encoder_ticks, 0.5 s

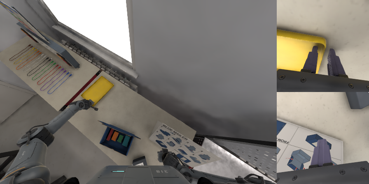R joints -20 54 -76 131 31 -73 52, 39 -177 156, 0 0 -100, 0 100 0, 0. L joints 26 47 -63 59 -28 -34 128, 442 499 22, 23 30 -93, -79 62 1, 27. Torso joints 709. Base. Head 0 69. Camera 216 0 967, 36 0 -93, 0 -100 0
1819,2659,1185,3540,2398,1216,2640,0,2339,2581,1329,2724,1726,1658,3500,27,709,0,0,2048,2048,2830

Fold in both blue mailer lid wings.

1818,2658,1186,3539,2397,1216,2640,0,2329,2660,1345,2883,1656,1597,3583,27,710,0,0,2048,2047,2830
